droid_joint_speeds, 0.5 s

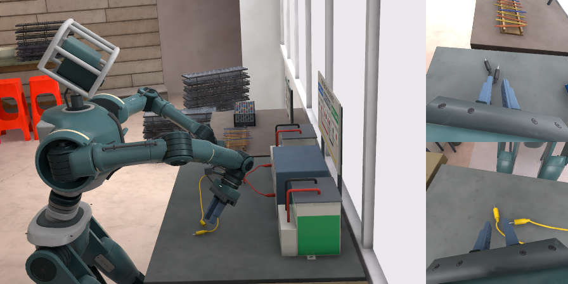R joints 95 -3 -124 59 -50 96 -156, 423 -41 850, -52 -26 -81, -46 89 1, 26. L joints 87 76 -111 108 -139 89 122, 415 528 850, 15 69 -71, 98 -21 1, 20. Torso joints 350. Base. Camera 571 -1661 1638, -7 95 -31, 100 6 -6

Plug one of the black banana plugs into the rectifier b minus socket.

[-0.10, 0.16, 0.05, 0.28, -0.16, -0.15, 0.17, 0.77, -0.13, -0.05, -0.05, -0.22, -0.08, -0.24, 0.02, 0.82, 0.002, 0.000, 0.000, 0.000]
